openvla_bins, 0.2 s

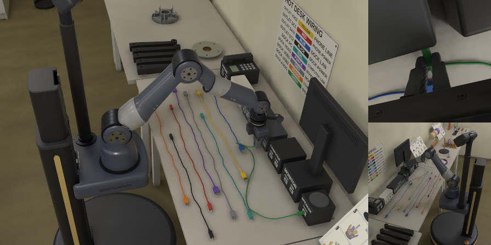R 301 89 1818, 7 74 67, 25 63 -73, 10. Base. Camera 1280, 2 -76 -65

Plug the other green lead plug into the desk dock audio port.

132 128 129 128 128 128 0 128 128 128
